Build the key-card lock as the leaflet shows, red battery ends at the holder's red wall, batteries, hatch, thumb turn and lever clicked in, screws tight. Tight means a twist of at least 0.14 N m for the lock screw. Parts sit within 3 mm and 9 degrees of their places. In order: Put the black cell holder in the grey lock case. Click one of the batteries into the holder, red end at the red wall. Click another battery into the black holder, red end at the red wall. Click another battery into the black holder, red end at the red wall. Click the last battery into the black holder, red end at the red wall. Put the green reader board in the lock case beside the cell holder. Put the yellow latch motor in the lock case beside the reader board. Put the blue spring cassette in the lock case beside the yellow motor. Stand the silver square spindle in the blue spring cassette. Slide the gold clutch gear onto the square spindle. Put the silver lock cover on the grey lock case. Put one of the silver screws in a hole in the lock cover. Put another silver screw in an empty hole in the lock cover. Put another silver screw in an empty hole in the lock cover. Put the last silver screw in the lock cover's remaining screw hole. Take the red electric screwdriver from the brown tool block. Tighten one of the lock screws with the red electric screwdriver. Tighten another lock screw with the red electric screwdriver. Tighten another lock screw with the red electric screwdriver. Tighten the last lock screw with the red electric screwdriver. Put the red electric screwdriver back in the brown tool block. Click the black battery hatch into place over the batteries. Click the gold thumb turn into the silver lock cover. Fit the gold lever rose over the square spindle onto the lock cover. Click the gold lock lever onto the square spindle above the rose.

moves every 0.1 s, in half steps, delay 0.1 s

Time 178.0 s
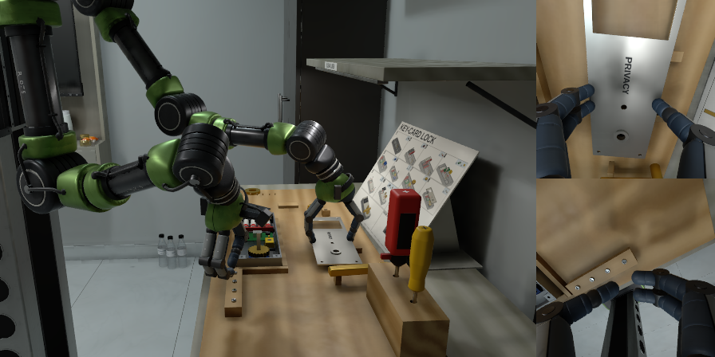C515 R480591428500600501462501407015t500484629i512515631m488515631e399556450 L536602496498600500600502501073t500543645i512453647m488453647e442536535

L490478503
L479452504
L455430503
L429426501
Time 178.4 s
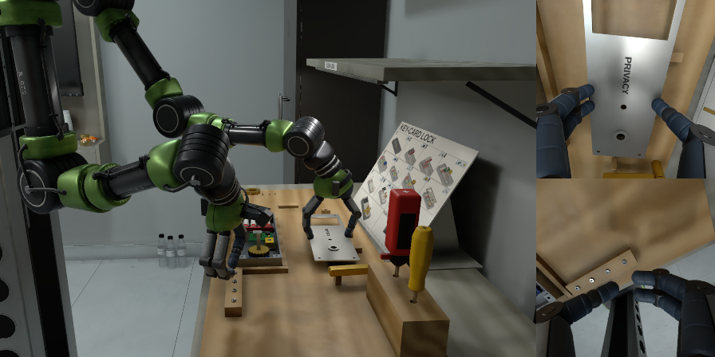C515 R480591428500600501462501407015t500484629i512515631m488515631e399556450 L534598496498600500600502502073t500542645i512452647m488452647e441537536

L403438502500498500500
L391450503
L383464504500496502500
L383474504
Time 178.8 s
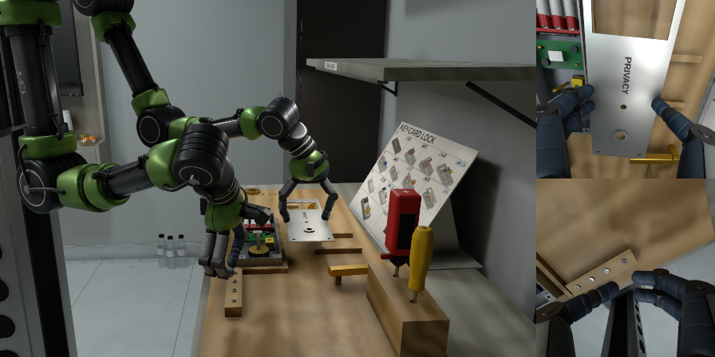C515 R480591428500600501462501408015t500484629i512515631m488515631e399556450 L518589496499600500600501502073t500542645i512452647m488452647e429545539

L387482504
L393488503500498502500
L409500503
L427508503
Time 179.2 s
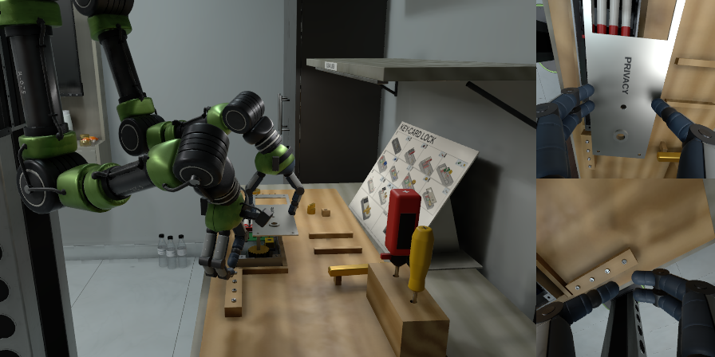C515 R480591428500600501462501407015t500484629i512515631m488515631e399556450 L499586497498600500600502504073t500542645i512452647m488452647e415551544

L455510503500498500500
L478504501
hold
hold
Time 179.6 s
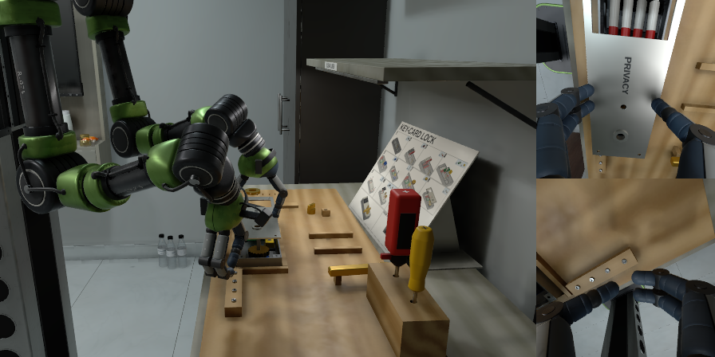C515 R480591428500600501462501407015t500484629i512515631m488515631e399556450 L492588497498600500600502505073t500542645i512452647m488452647e409553547

hold
hold
L500498500
L502500500
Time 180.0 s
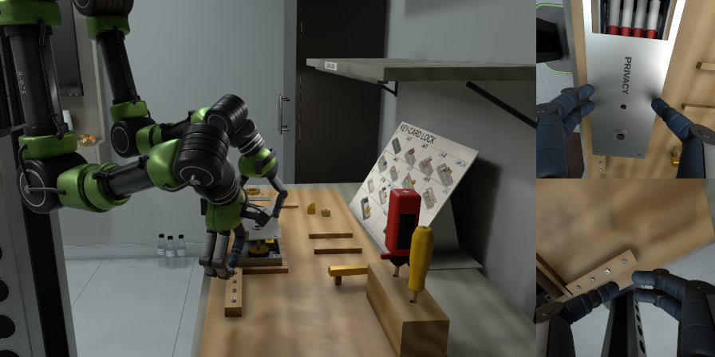C515 R480591428500600501462501407015t500484629i512515631m488515631e399556450 L492588497498600500600502505073t500542645i512452647m488452647e409553547

L502504500
L500508502
L500510502
L498510502
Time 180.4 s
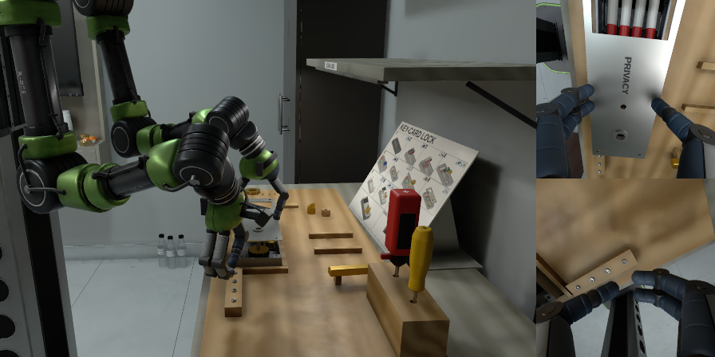C515 R480591428500600501462501407015t500484629i512515631m488515631e399556450 L492589496498600500600502505073t500542645i512452647m488452647e409553547

L498510502
L498510502
L498510502
L498510502
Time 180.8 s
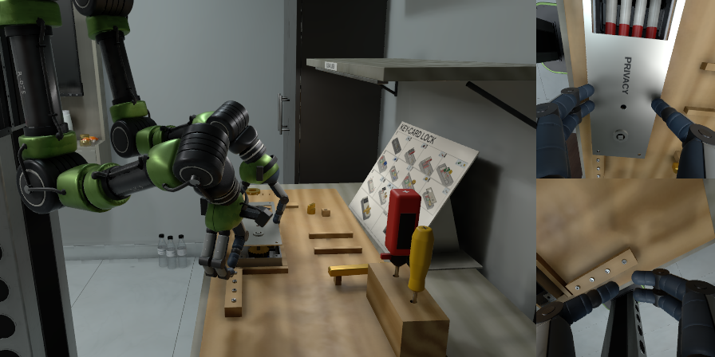C515 R480591428500600501462501407015t500484629i512515631m488515631e399556450 L492592497498600500600502505073t500542645i512452647m488452647e409553548

L498512502
L498512500
L498510502
L496510502500498500500
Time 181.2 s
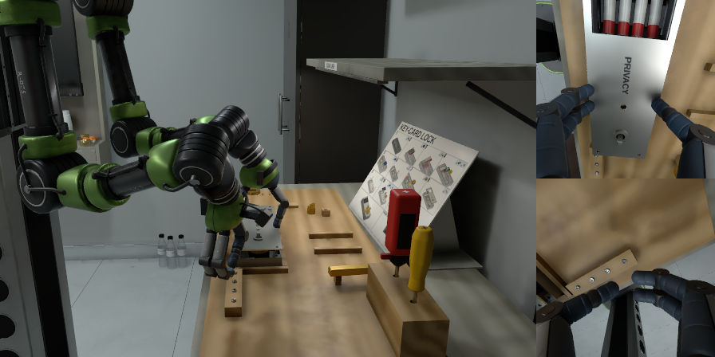C515 R480591428500600501462501407015t500484629i512515631m488515631e399556450 L492594496498600500600502505073t500542645i512452647m488452647e408553548

L496510502
L496510502
L498510502
L500510502500502500500
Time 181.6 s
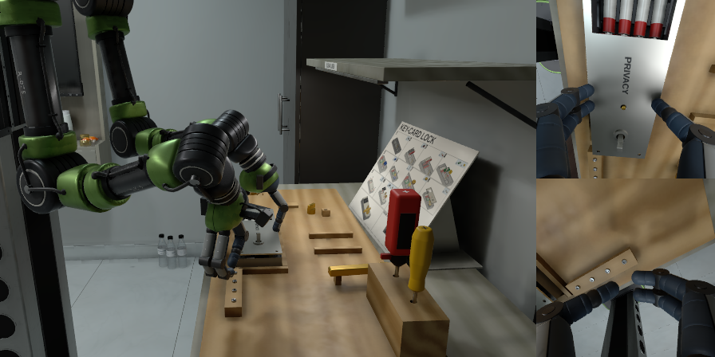C515 R480591428500600501462501407015t500484629i512515631m488515631e399556450 L492597496498600500600502506073t500542645i512452647m488452647e408553548

L500510502
L498510502
hold
hold
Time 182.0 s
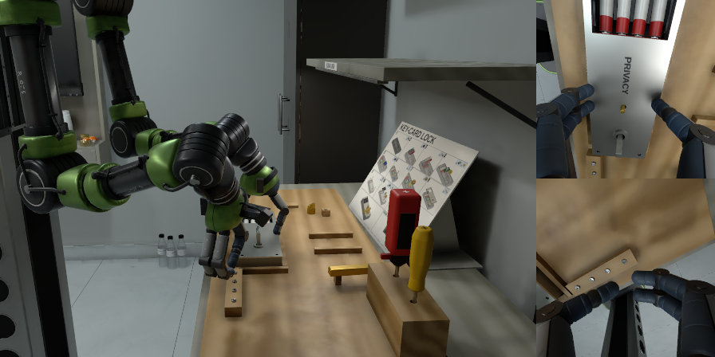C515 R480591428500600501462501407015t500484629i512515631m488515631e399556450 L492598496498600500600502505073t500542645i512452647m488452647e408553548

hold
L498504502
hold
L498506502t500476496i500521498m500521498
